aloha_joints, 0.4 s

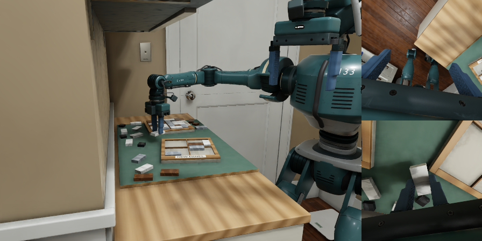R joints 73 85 -73 87 -92 89 -5, 398 -548 68, 0 -1 -100, -12 99 -1, 28. L joints 133 18 -111 72 -50 98 -131, 481 96 335, 0 0 -100, 0 -100 0, 110. Torso joints 353. Base. Camera 1024 361 398, -62 -74 -25, -77 64 -1
[2.322, 0.317, -1.937, 1.251, -0.874, 1.716, -2.290, 1.00, 1.266, 1.480, -1.272, 1.518, -1.607, 1.561, -0.087, 0.25, 0.353, 0.000, 0.000, 0.000]

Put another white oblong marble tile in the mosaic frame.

[2.321, 0.317, -1.937, 1.250, -0.874, 1.716, -2.290, 1.00, 1.212, 1.639, -1.268, 1.998, -1.576, 1.513, -0.370, 0.20, 0.353, 0.000, 0.000, 0.000]
